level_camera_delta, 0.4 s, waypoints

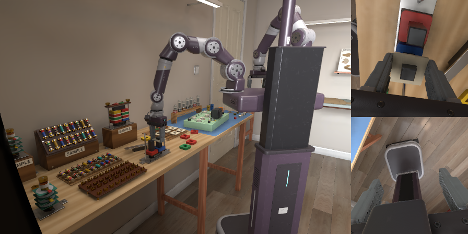R 536 195 1451, 0 100 0, 99 0 15, 94. L -94 402 1078, 0 100 0, -80 0 59, 53. Base. Camera 498, 0 26 97, 100 0 0

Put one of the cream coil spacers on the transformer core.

R500500500 L500537500500500500490
